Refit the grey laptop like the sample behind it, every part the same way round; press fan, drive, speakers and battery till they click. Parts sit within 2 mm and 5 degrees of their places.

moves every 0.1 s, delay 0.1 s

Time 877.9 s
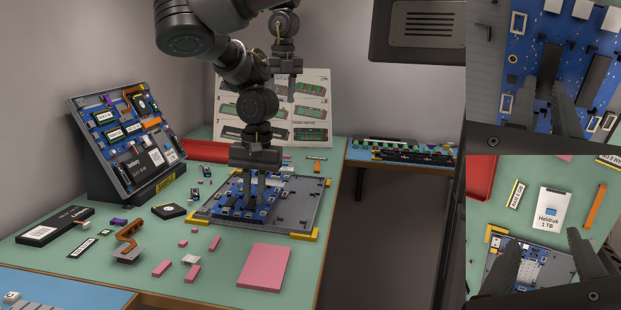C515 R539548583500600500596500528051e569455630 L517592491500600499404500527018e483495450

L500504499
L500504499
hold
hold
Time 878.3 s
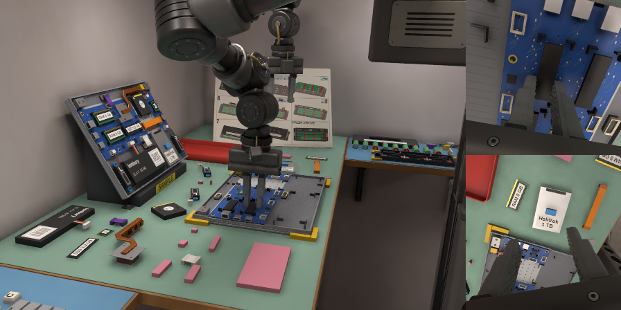C515 R539548583500600500596500528051e569455630 L517593491500600500404500527018e484496449

L500501499500500500510
L500501499500500500505
hold
hold
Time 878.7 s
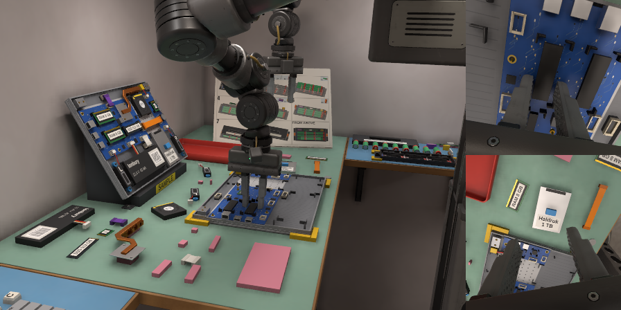C515 R539548583500600500596500528051e569455630 L517593491500600500404500527024e484496449

L500500500
L500496500
L500490500
L500483500
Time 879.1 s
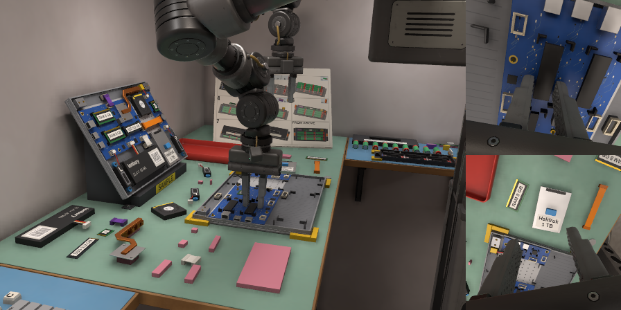C515 R539548583500600500596500528051e569455629 L517592491500600500404500527023e483495449

L498479498
L487479492
L475484486500499500514
L460490478e485481464
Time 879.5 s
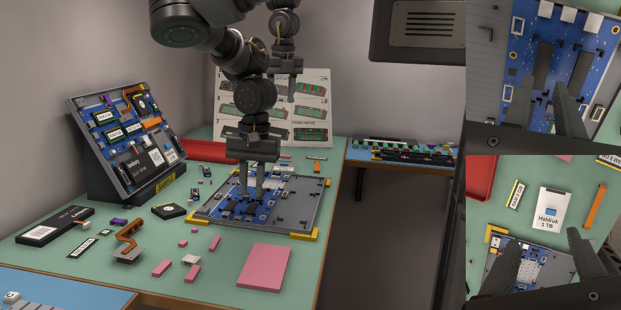C515 R539548584500600500596500528051e569455630 L513584488499600500404499527023e480488445

L452497472e486483457
L447499469500499500500
L447500469500498500500
L447500470500498500500
